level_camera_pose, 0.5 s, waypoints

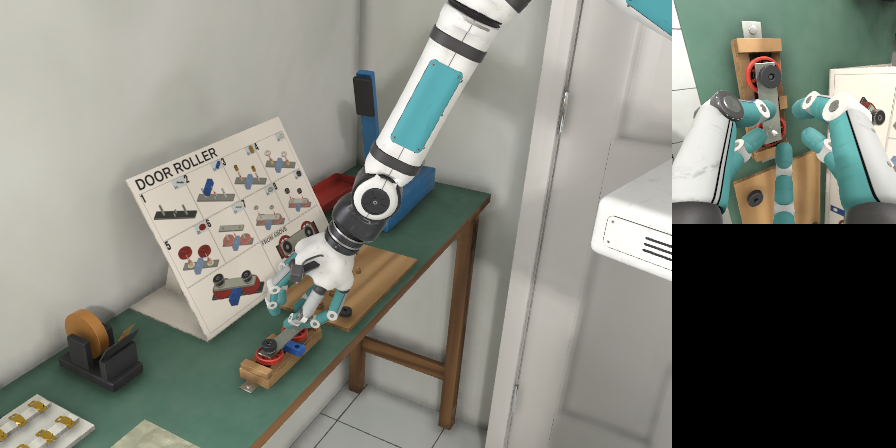R -66 586 872, -52 85 6, -5 -9 99, 36, tips 0 -26 147, 25 -8 147, 15 21 146, -16 21 147, -25 -8 146. Camera 665, 0 44 90, 100 -1 0
R483646468448585506495491599036t500500500i500500500m500500500r500500500l500500500

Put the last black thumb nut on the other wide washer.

R487646473437577509450451571037t500500501m501501500r499500499
